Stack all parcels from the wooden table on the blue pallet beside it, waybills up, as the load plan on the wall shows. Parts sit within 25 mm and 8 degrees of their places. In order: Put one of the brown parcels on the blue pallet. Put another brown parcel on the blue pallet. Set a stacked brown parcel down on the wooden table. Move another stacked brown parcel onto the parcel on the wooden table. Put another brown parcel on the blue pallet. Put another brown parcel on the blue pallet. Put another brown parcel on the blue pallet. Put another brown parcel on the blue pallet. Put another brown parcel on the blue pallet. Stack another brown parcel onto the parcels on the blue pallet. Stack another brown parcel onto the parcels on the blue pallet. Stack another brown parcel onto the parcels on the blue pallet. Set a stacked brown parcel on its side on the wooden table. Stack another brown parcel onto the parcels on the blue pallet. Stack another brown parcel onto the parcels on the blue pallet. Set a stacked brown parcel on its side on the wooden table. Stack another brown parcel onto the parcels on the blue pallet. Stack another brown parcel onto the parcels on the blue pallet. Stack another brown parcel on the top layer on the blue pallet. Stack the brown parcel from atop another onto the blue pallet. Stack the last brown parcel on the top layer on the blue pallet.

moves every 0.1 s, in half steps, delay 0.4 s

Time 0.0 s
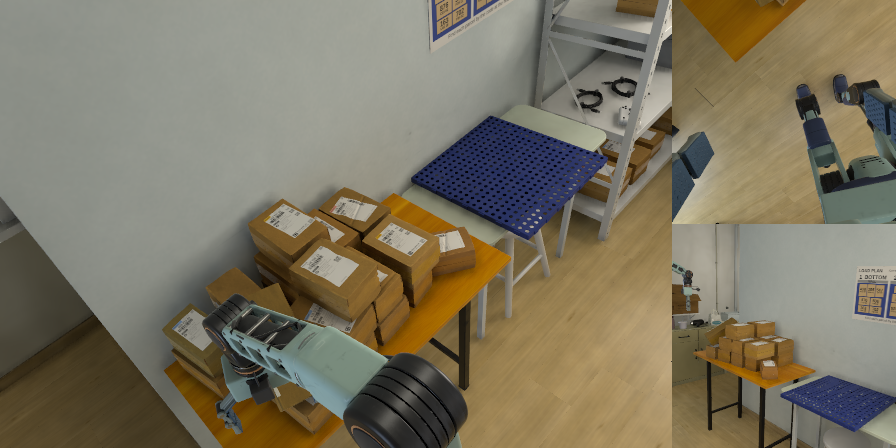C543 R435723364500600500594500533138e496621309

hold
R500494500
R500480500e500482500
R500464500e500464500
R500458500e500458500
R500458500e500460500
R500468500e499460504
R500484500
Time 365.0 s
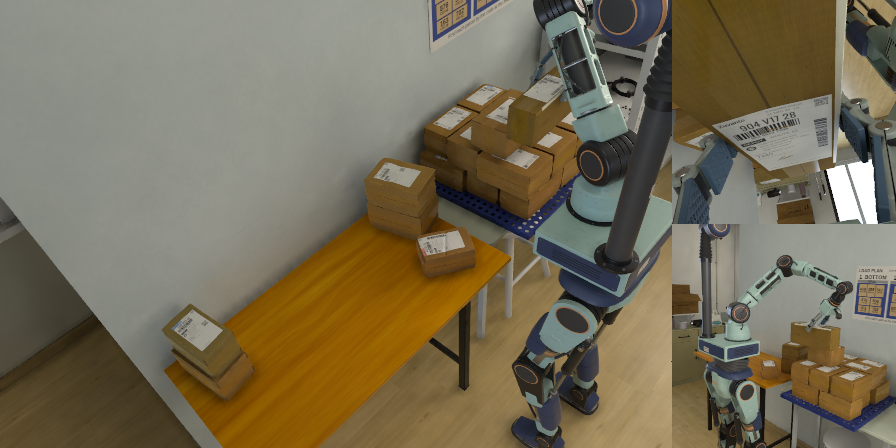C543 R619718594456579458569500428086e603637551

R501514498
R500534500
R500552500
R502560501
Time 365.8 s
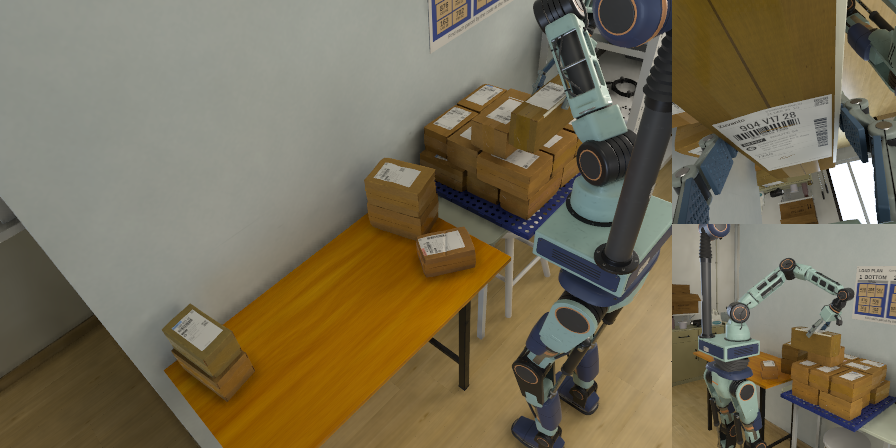C543 R620727594455579458569500427086e605641555

R500550500
R500534500
R500526500
R500520500
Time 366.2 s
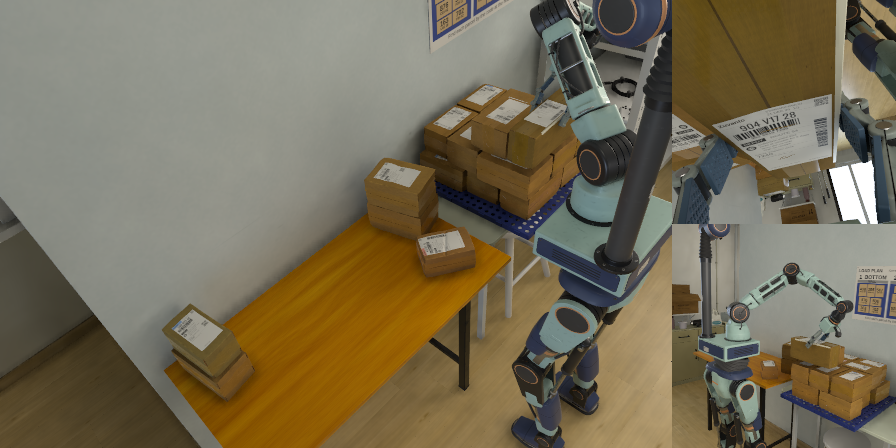C543 R620742594455579458569500427086e605647560

R502512501
R502512501
hold
hold
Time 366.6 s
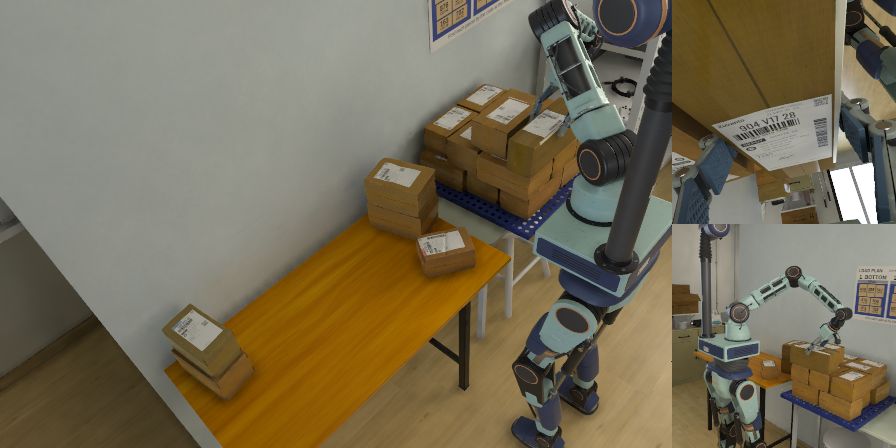C543 R620750594455579458568500427087e605651563

R501500503500500500500
hold
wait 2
R500500500
hold
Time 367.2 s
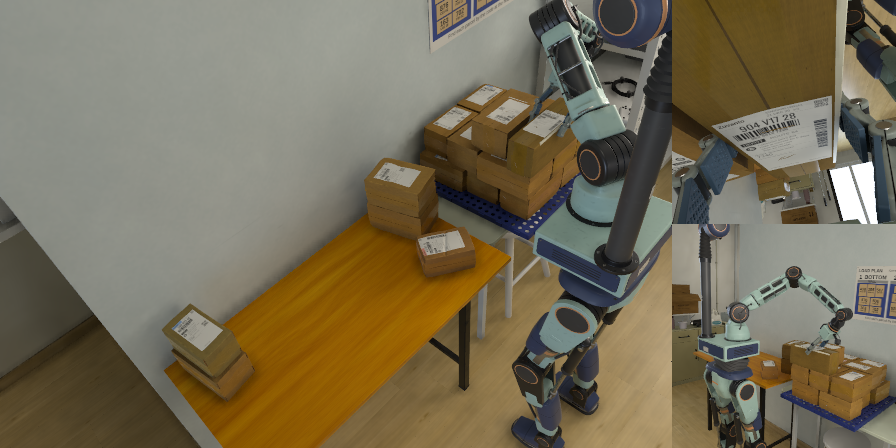C543 R620750594455578458568500427087e606651563

hold
hold
hold
R500498500
hold
hold
hold
R500500500500500500510
R500500500500500500505
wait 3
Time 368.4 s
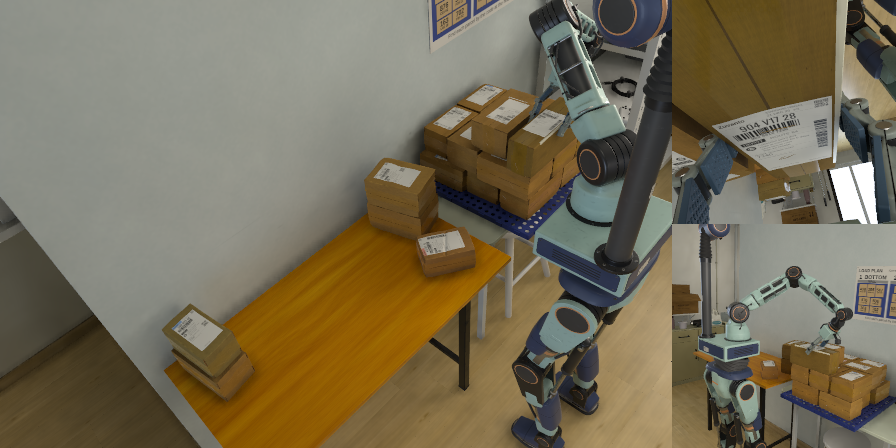C543 R620749594455578458568500427086e606651563

R501498498503500502500
R502494497507498504500
R501486498508500507500
R501480498506500506500
